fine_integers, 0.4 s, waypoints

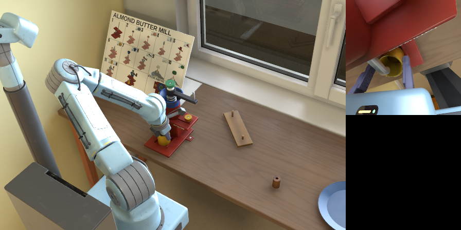R 437 165 57, 26 -7 -96, -25 -97 0, 62. Camera -475 -620 1295, 56 46 -68, 58 -81 -7
43706,16504,5662,30568,-3912,4105,6156

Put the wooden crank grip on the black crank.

41571,16159,10600,30592,-3890,4128,6156
